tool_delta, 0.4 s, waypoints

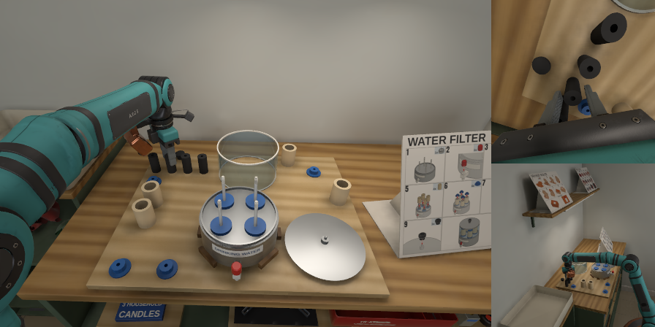R -247 500 680, 0 100 0, 62 0 -79, 42. Camera 573, 0 61 79, 100 -1 0

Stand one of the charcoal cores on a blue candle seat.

R499500501500501500479
